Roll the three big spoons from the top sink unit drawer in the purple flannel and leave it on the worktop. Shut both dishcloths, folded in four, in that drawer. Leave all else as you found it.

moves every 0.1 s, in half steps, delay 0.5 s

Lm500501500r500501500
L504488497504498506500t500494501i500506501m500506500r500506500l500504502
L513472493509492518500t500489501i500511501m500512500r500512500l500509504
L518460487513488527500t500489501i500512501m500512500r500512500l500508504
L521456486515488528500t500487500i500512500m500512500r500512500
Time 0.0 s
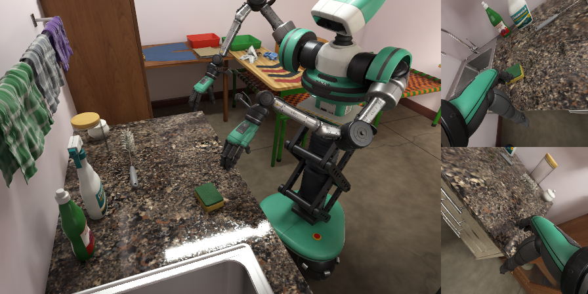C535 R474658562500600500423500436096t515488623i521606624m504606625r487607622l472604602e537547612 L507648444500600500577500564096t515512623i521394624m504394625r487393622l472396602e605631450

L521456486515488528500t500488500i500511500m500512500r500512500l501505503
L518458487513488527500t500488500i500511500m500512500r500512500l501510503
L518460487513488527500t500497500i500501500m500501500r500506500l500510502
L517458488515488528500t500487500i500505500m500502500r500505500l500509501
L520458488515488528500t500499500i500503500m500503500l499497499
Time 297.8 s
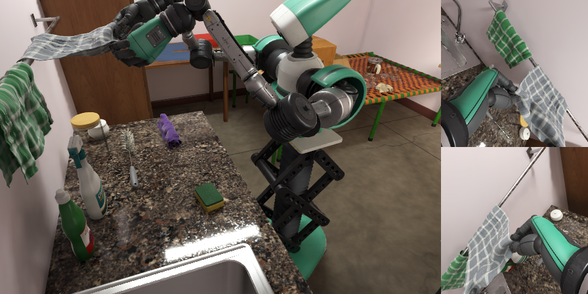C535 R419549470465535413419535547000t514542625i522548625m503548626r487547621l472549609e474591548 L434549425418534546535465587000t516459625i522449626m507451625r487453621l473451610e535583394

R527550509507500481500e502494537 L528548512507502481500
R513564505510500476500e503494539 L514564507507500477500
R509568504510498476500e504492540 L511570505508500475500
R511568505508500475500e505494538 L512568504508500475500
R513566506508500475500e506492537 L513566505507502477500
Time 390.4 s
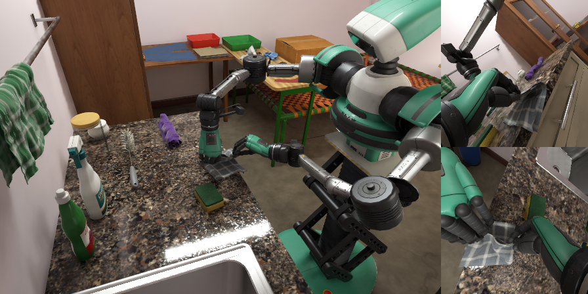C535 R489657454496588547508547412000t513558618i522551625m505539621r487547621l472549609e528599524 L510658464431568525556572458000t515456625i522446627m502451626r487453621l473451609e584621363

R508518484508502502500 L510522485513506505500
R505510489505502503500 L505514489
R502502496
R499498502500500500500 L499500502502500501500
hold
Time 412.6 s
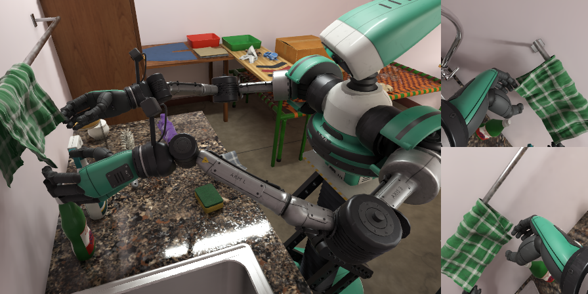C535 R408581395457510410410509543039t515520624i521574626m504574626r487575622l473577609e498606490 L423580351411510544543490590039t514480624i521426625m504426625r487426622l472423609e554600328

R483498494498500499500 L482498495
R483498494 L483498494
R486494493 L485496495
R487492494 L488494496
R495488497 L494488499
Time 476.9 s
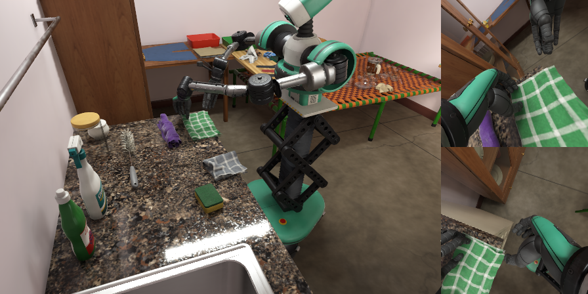C535 R474668587480567429476567570056t514511624i521582625m504583625r488583622l472585609e524611679 L451668560499600501533501406030t515476624i521431625m504431625r487430622l472428609e533611504

L502504501
L502504501
L501504498
hold
hold
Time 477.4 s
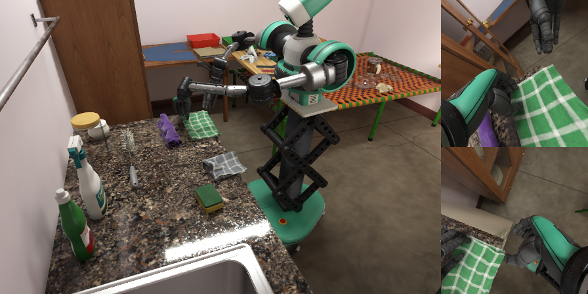C535 R474668587480567429476567570056t514511624i521582625m504583625r488583622l472585609e524611679 L451669560499600501533501406030t515476624i521431625m504431625r487430622l472428609e533612504

L500506500m500500501
hold
Lm500499501
Li500499501
hold
L501504498t500498500i500501500m500502500r500504500l500503500
L502506496t500496500i500505500m500505500r500506500l500505500
L503504495i500506500
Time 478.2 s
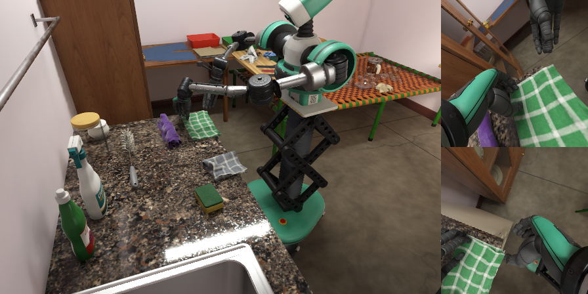C535 R475668587480567429476567570056t514511624i521582625m504583625r488583622l472585609e524611679 L451669560499600501533501406030t515476624i521432625m504431625r487430622l472428609e533612504

L503504490t500496500m500505500r500506500l500506500
L503506490t500496500i500506500m500505500r500506500l500506500
L503504490i500506500m500505500r500506500l500506500
L503504490t500496500i500506500m500505500r500506500l501506500
L503506490t500496500i500506500m500505500r500506500l501506500
L503506490t500496500i500506500m500505500r500506500l500506500
L503504490t500496500i500507499m500505500r500506499l500506500
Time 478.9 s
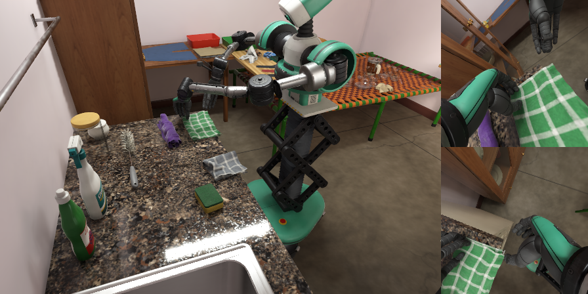C535 R474668587480567429476567570056t514511624i521582625m504583625r488583622l472585609e524611679 L451669559499600501533501406020t515472624i521437626m504437625r487438622l472435609e533612503

L503506490t500496500i500507499m500505500r500506499l500506500
Lt500495500i500507499m500505500r500505500l500506500
L502504496t500495500i500506499m500505500
Lt500494500m500506500
Lt500493500
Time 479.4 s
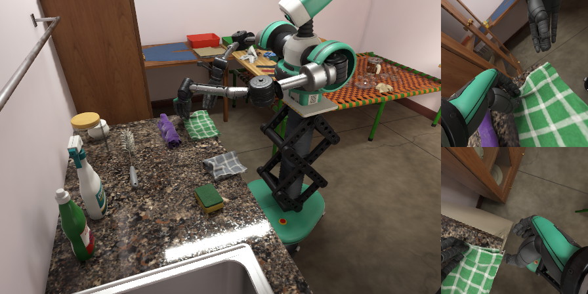C535 R475668587480567429476567570056t514511624i521582625m504583625r488583622l472585609e524611679 L452669557499600501533501406007t515467624i521445626m504444626r487447622l472444610e534612501

Lt501491497i499506498m500503498
Lt503475490i498515494m501507496
Lt505462480i497522489m501512493
Lt506458477i497524487m501513493
hold
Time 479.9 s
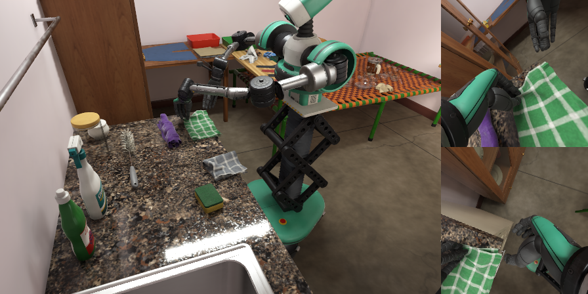C535 R474668587480567429476567570056t514511624i521582625m504583625r488583622l472585609e524611679 L452669557499600501533501406000t514464625i521449626m504450626r487453622l472451610e534612500

hold
L501506498i496524488
L501504498
L504500500
L508498502501500498500
L512498504
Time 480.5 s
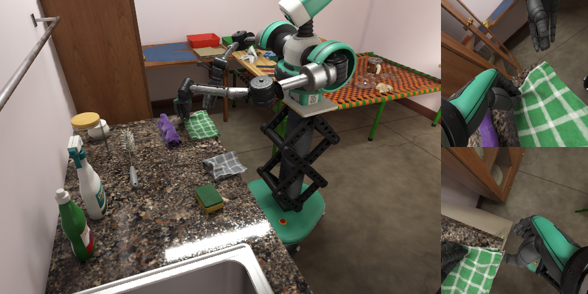C535 R474668587480567429476567570056t514511624i521582625m504583625r488583622l472585609e524611679 L452669557499600501533501406000t515462625i522450626m504452625r487453622l472451610e534612500

L514498503
L516500504
L515500505
L515498505
L513498505
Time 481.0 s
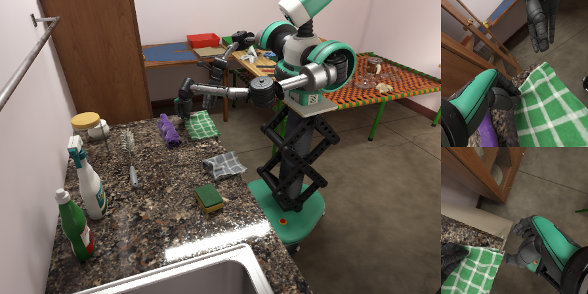C535 R474668587480567429476567570056t514511624i521582625m504583625r488583622l472585609e524611679 L453668557500600501533501406000t515462625i522450626m504452625r487453622l472451610e534612499

L510500503
hold
L500500500
hold
hold
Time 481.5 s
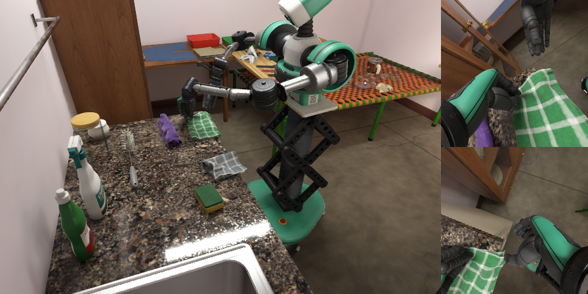C535 R474668587480567429476567570056t514511624i521582625m504583625r488583622l472585609e524611679 L457668558500600501533501406000t515462625i522450626m504452625r487453622l472451610e536613495

hold
R499504493t501503500i500497500m500497500r500497500l500498500 L496498498
R498510486t501506500i500498500m500499500l500497500 L492498498
R498514481t501513499i500494500m500497500 L490498497
R498512481503498499500t500503500i500499500m500499500 L490498497
R500508482t500497500m500498500 L490498497
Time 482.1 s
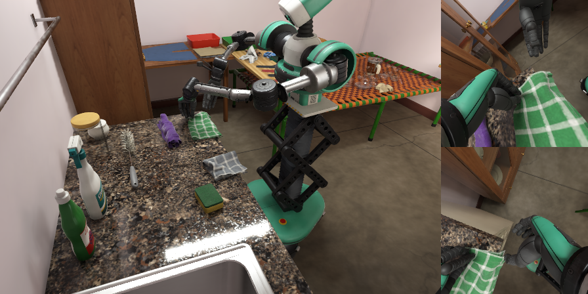C535 R474668587480567429476567570056t514511624i521582625m504583625r488583622l472585609e524611679 L458668558500600501533501406000t515462625i522450626m504452625r487453622l472451610e536613494

R501504480e487508487 L492496498
R504502479 L490496497
R505502478 L490496497499502502500
R505502480 L492500498
R505500480 L492498498
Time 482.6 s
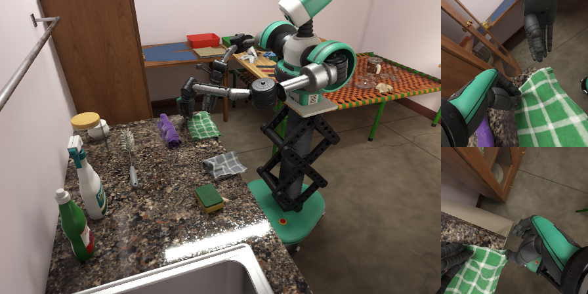C535 R474670583480568429476567570043t515520624i521578625m504580625r488580622l472582610e521614677 L456668558500600501533501406000t515462625i522449626m504452625r487453622l472451610e535613496

R504500488
hold
L500500500
hold
hold
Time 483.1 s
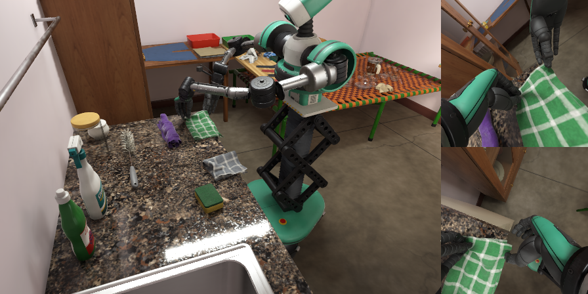C535 R475671577481568429475567570050t515514624i521579625m504579625r488580622l472582609e518617673 L453667557500600501532501405000t515462625i522449626m504452625r487453622l472451610e534612499

R500500500498500499500t500502500i500498500m500498500r500498500l500498500
R501498498491498496500t500505500i500497500
R501496498485494490500t500502500i500498500l500499500
R501494498482492487500t500506500i500497500m500498500l500499500
R501494498482492487500t500499500i500501500m499500500
R500496496482492487500i500501500
R500496496482492487500m500501500
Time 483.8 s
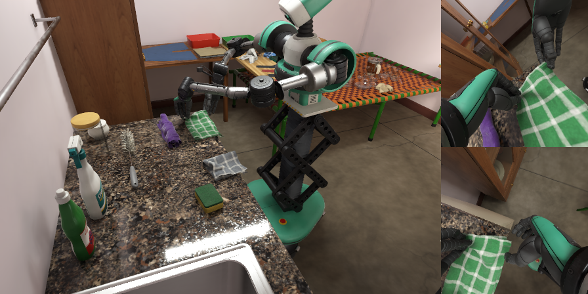C535 R475671576481568429476567570049t515514624i521579625m504579625r488580622l472582609e517618672 L453667557499600501532501405000t515462625i522449626m504452625r487453622l472451610e534612500

R501496494488492489500
R502496492490494493500
R503496490493496496500
R503498490495498497500
R504498488497498496500
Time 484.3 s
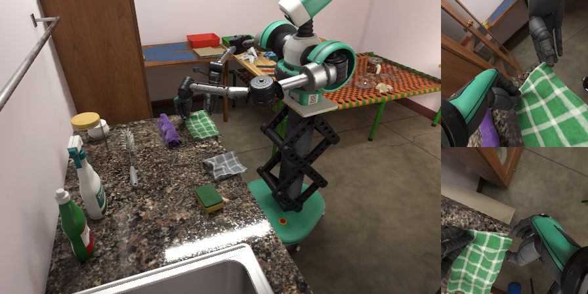C535 R476670575492557419480579558044t515518624i521577625m504577625r488578622l472580609e520615675 L453667557499600501532501405000t515462625i522449626m504452625r487453622l472451610e534612500

R504498488
R504498488498498499500
R504498488496498498500
R503498490
R502498492498498499500
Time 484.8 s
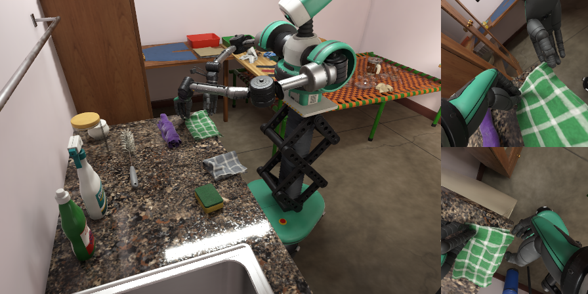C535 R476669573500550414482585549046t515516624i521577625m504577625r488578622l472580609e521615676 L453667557499600501532501405000t515462625i522449626m504452625r487453622l472451610e534612500

hold
R501500498
hold
hold
L507500504
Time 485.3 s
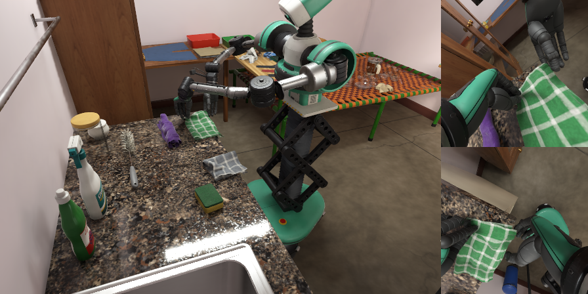C535 R477669570502548412483586547046t515516624i521577625m504577625r488578622l472580609e520617674 L453667557499600501532501405000t515462625i522449626m504452625r487453622l472451610e534612499

L513500505
L515500505
L515500505
L515500505501498498500
L515498505
L515498505
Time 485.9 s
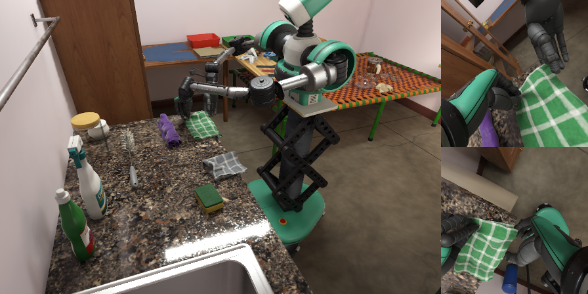C535 R477669569503548412483587547046t515516624i521577625m504577625r488578622l472580609e519617674 L453667557499600501532501405000t515462625i522449626m504452625r487453622l472451610e534612499

L515498505
L510500503
hold
hold
hold
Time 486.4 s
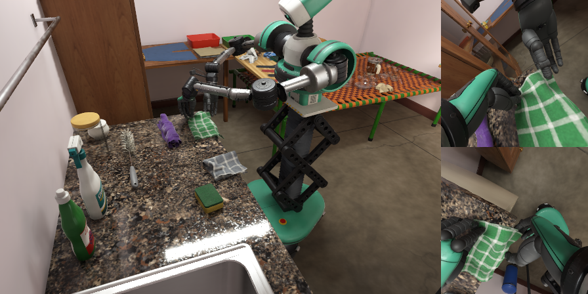C535 R477669569503548412483587547046t515516624i521577625m504577625r488578622l472580609e519617674 L458667559500600501533501406000t515462625i522449626m504452625r487453622l472451610e536613495

hold
hold
hold
hold
hold
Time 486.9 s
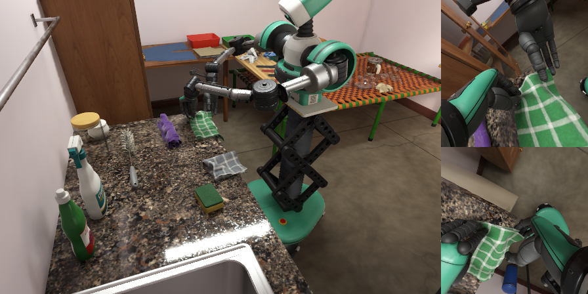C535 R477669569503548412483587547046t515516624i521577625m504577625r488578622l472580609e519617674 L459667560500600501533501406000t515462625i522449626m504452625r487453622l472451610e536613493

hold
hold
R500500500t500505500i500495500m500495500r500495500l500496500 L502498501
R501502503 L504498502
R501504503i500495500m500495500r500495500l500496500 L505500503
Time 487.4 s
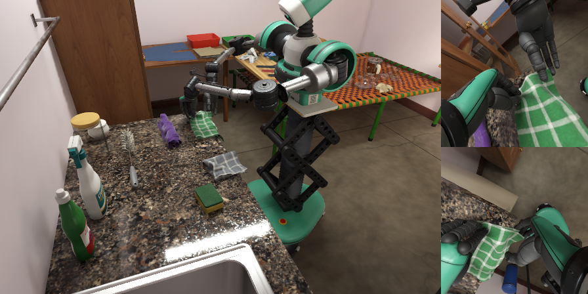C535 R477669569503548412483587547046t515516624i521577625m504577625r488578622l472580609e519617674 L459667560500600501533501406000t515462625i522449626m504452625r487453622l472451610e536613493

R501504503t500504500i500495500m500495500r500495500l501496500 Le500492496
R498504504t500503500i500495500m500495500r500495500l501495500 L503500499
R498504504t500503500i500495500m500495500r500495500 L501498498
R499504502t500504500i500495500m500495500r500495500l500496500
R499504502t500504500i500495500m500495500r500495500l500495500
R498504504t500504500i500495500m500495500r500495500
R500504504t500504500i500494500m500494500r500495500l500495500
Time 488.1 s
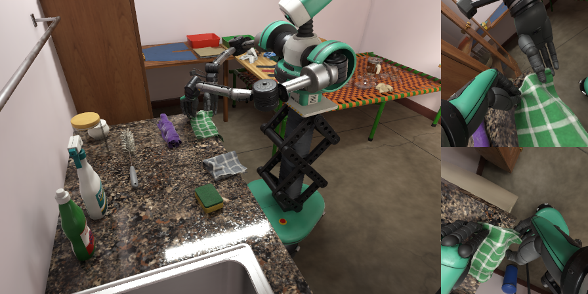C535 R477669570503548412483587547034t515522624i521571625m504571626r488571622l472574609e520617674 L460667560500600501533501406000t515462625i522449626m504452625r487453622l472451610e536613492

R501504503t500504500i500494500m500494500r500495500l500495500
R501502503t500504500i500494500m500494500r500495500l500494500
R499502502t500504500i500494500m500494500r500495500l500494500
R498504504t499505500i500494500m500494500r500495500l500494500
Rt499505500i500494500m500494500r500495500l500494500
